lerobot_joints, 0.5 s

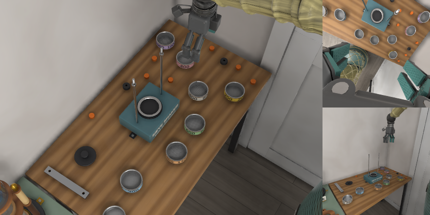R joints 165 -13 -19 109 19 -63 -25, 637 -296 480, 0 0 -100, 0 -100 0, 112. Torso joints 609. Camera 382 481 1458, 23 -46 -86, -90 -44 0
{"j1.pos": 165.4, "j2.pos": -12.9, "j3.pos": -19.5, "j4.pos": 108.7, "j5.pos": 18.8, "j6.pos": -62.7, "j7.pos": -25.3, "grip.pos": 100, "t1.pos": 609.1}

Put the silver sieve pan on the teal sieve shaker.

{"j1.pos": 165.5, "j2.pos": -12.7, "j3.pos": -19.5, "j4.pos": 108.9, "j5.pos": 18.8, "j6.pos": -62.5, "j7.pos": -25.4, "grip.pos": 100, "t1.pos": 609.1}
